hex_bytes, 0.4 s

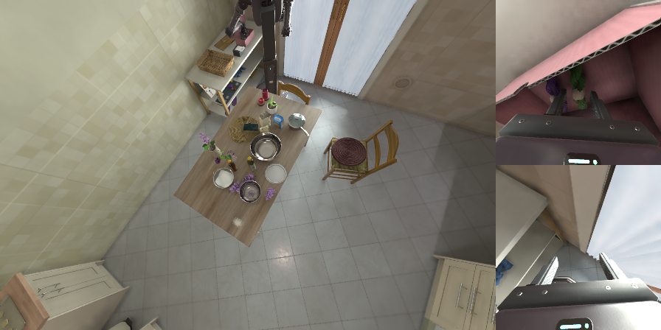R 222 1397 2445, -7 85 52, 99 0 13, 80. L -295 1509 2457, -6 93 36, -92 9 -39, 45. Base. Camera 1544, -15 92 35, 99 16 0

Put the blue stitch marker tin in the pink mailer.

80080080080080080045D7638434547F18268325AD800800800
